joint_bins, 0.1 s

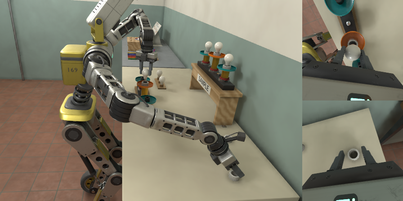R joints 73 70 -87 64 -83 34 -10, 582 -542 48, 67 -1 -74, 0 -100 1, 53. L joints 127 32 -106 127 -62 76 147, 295 83 196, 0 0 -100, 86 -50 0, 43. Torso joints 377. Base. Camera 153 -1155 618, 13 89 -43, 99 -12 7

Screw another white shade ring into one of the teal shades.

128 128 128 128 128 128 128 123 127 128 127 129 127 127 129 86 128 128 128 128
